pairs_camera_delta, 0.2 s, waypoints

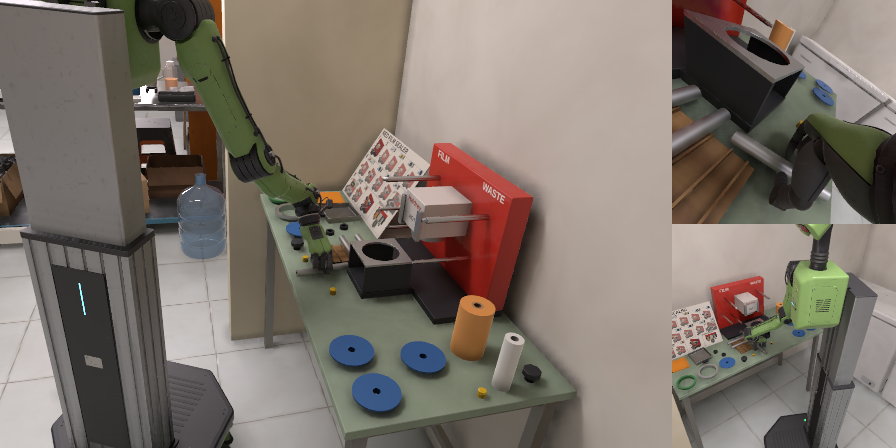R -42 135 1446, -3 89 46, 41 43 -80, 16, tips 18 25 107, 17 69 108, 7 44 69, -10 41 61. Base. Camera 775, 8 -89 -44

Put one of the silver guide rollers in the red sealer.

position x=+0 y=+0 z=+0 grip=-1 thumb thumb_x=+0 thumb_y=+0 thumb_z=+0 index index_x=+0 index_y=+1 index_z=+0 middle middle_x=+0 middle_y=+0 middle_z=+5 ring ring_x=+0 ring_y=+0 ring_z=+4 | base forward=+0 left=+0 turn_left=+0.0
